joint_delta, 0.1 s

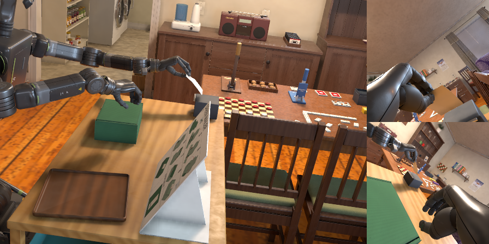R joints 100 63 -83 101 105 -31 -14, 594 -188 159, 35 36 -87, 60 63 50, 18, tips 15 30 125, 21 63 126, 4 63 125, -13 63 122, -27 66 110. L joints 81 35 -67 73 -19 -31 87, 806 214 179, 86 -4 -50, -50 2 -86, 0, tips 15 -40 123, 20 -51 125, 4 -51 125, -12 -47 121, -27 -49 109. Torso joints 182. Base. Camera 763 -1836 779, 2 93 -38, 99 2 12

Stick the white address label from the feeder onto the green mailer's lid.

R500500500500500500500501t500501499i500500500m500500500r500500500l500501500 L500499499498498501503500t501489496i499509496m500503498r500501499l500500500 B500500500
